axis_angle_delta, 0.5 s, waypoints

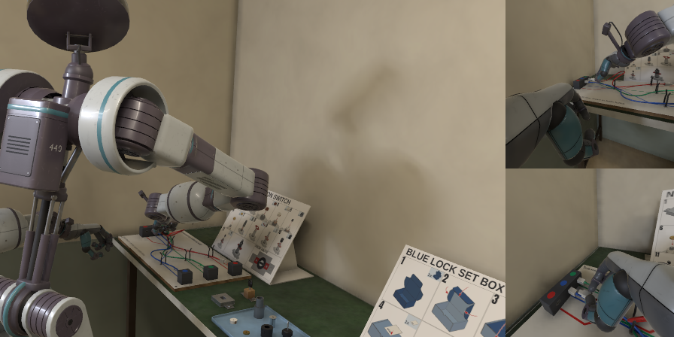R 716 169 850, 27 53 -80, 94 -34 9, 1, tips 25 43 134, 27 71 137, 9 56 78. L 467 248 811, 27 -50 -82, -96 -10 -26, 10, tips 24 -37 134, 26 -79 136, 9 -54 93. Base. Camera -975 -980 1481, 90 41 -17, 42 -91 6

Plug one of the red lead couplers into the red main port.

right position: -1.4 3.5 -1.9; rotation: -0.01 0.21 0.98 1.9; gripper: 0.0; thumb: 0.3 1.1 -0.5; index: 0.2 -1.1 -0.6; middle: 0.0 0.0 0.0
left position: 0.0 0.0 -0.1; thumb: -0.1 0.0 0.0; index: 0.0 0.0 0.0; middle: 0.0 0.0 0.0
base: 0.0 0.0 0.0
